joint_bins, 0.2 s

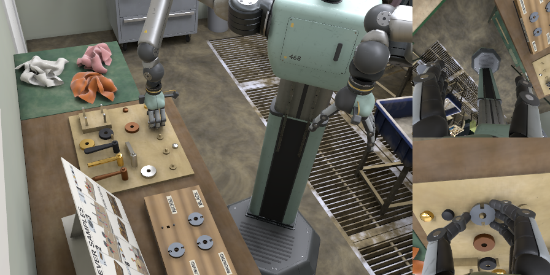R joints 78 120 -130 119 -41 -16 40, 109 -539 32, 0 -1 -100, 78 63 -1, 44, tips 0 -29 144, 23 23 145, 0 33 147, -23 23 145. L joints 129 33 -96 124 -84 36 -88, 394 116 428, 0 0 -100, 0 -100 0, 126, tips 0 76 145, 23 -74 147, 0 -74 147, -23 -74 147. Torso joints 875. Base. Camera 1307 -10 1160, -71 -18 -68, -31 95 6

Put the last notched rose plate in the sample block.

126 130 133 131 125 128 129 59 128 128 128 128 128 129 128 127 129 128 128 128 128 128 128 128 128 128 128 255 128 128 128 128 128 128 128 128 128 128 128 128 128 128 128 128
